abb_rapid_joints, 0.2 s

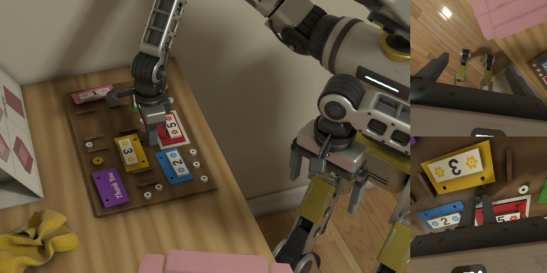R joints -19 123 -20 112 -68 44 44, 321 -450 35, 0 0 -100, -53 -85 0, 15. L joints 112 22 -85 95 -68 101 -105, 401 49 268, 0 0 -100, 0 -100 0, 110. Torso joints 352. Base. Camera 1176 400 1159, -57 -46 -68, -63 77 1
T_ROB_R: MoveAbsJ [-18.9,122.9,-19.8,112.3,-67.8,43.6,44.5], vmax, fine, tool0;
T_ROB_R: g_MoveTo 15.0;
T_ROB_L: MoveAbsJ [112.0,22.3,-84.9,94.6,-68.3,101.2,-104.5], vmax, fine, tool0;
T_ROB_L: g_MoveTo 110.0;
Set_torso [352.1];
Set_base [0.0,0.0,0.0];

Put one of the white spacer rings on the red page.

T_ROB_R: MoveAbsJ [-12.3,125.1,-21.7,113.2,-64.1,47.7,42.1], vmax, fine, tool0;
T_ROB_R: g_MoveTo 12.2;
Set_base [-0.1,0.0,0.0];
